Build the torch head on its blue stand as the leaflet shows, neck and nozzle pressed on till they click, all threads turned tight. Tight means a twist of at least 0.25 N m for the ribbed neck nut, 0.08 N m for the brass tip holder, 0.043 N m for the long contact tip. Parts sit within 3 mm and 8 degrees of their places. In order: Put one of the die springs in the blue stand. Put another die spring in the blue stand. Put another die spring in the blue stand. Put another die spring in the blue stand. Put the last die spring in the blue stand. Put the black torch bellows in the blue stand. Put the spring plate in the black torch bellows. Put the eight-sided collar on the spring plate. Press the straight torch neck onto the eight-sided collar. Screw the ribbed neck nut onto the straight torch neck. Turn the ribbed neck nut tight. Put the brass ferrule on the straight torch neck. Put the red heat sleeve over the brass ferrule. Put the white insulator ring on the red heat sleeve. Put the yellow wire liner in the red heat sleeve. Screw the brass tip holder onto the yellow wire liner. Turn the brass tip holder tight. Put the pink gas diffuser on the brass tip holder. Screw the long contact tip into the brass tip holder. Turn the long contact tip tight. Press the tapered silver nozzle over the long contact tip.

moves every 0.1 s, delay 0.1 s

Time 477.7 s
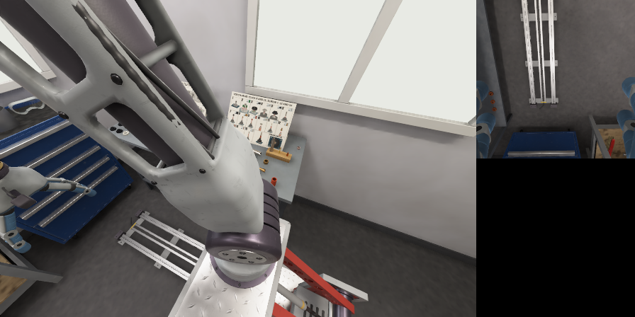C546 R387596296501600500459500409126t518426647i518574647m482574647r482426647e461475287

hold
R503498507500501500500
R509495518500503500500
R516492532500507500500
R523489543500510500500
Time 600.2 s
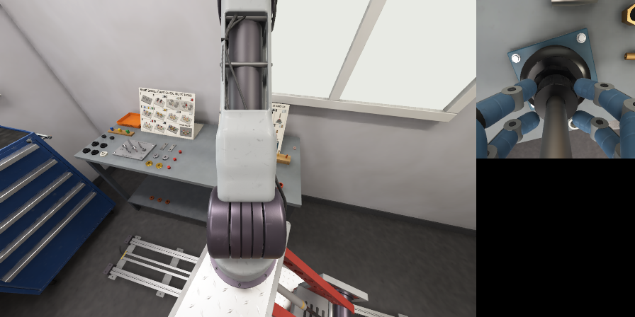C546 R504650397500600500592500460036t519475646i518526646m482525646r482474646e504500360

R501500500500442499500t500499501m500501501
R500500500500442499500t500499501m500501501
R500500500500442500500
R501500500500441500500
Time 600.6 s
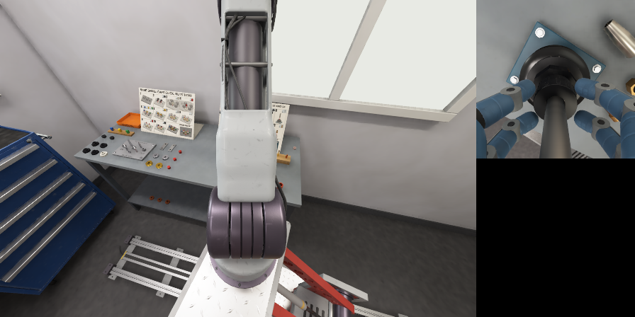C546 R504650397501600500591500542038t519473647i518527646m482527647r482473646e504500360

R501500500500441500500r500499501
R500500500500442500500
R500500500500442500500
R500500501500442499500
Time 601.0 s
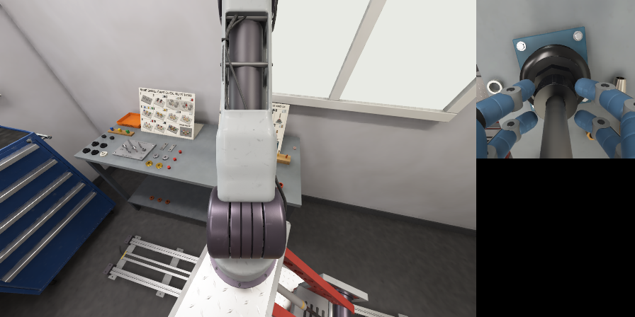C546 R505650397500600500529500596038t519473647i518527646m482527647r482472647e504500360

R500500501500447499500
R499500500500456500500
R500500500500470500500
R500500500500486500500
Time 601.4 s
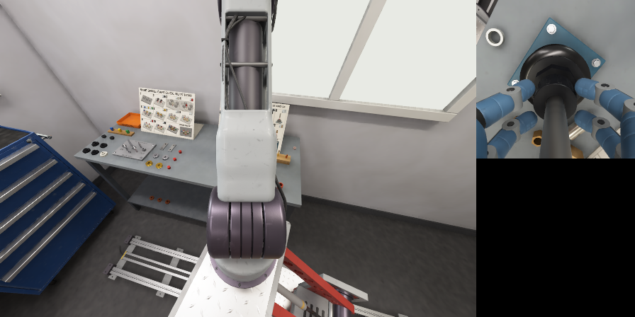C546 R504650397500600500456500590038t519473647i518527646m482527647r482472647e504500360

hold
hold
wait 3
R500501500
hold
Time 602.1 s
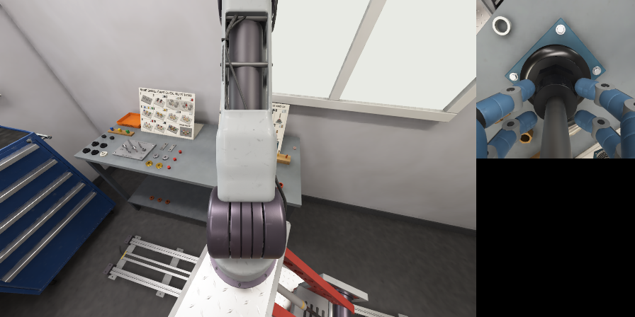C546 R504650397500600500445500583038t519473647i518527646m482527647r482472647e504500360

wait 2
Rt500504500i500497500m500496500r500504500
R500500500500501500500t500505500i500495500m500494500r500506500
R500500500500502500500t500505500r500506500
R500500500500502500500t500505500i500495500m500494500r500506500
